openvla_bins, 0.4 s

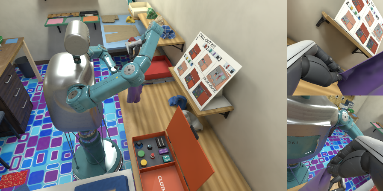R -62 -212 1069, -16 86 49, -80 -41 45, 0, tips 16 47 124, 22 54 127, 4 45 123. L -52 -84 1281, 36 68 -64, -93 24 -27, 0, tips 12 -43 123, 21 -48 125, 2 -48 126. Base. Camera 1012, 0 -75 -66

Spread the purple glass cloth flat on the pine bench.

128 128 128 128 128 128 0 128 128 128 128 128 128 128 128 128 128 128 128 128 128 128 0 128 128 128 128 128 128 128 128 128 128 128 128
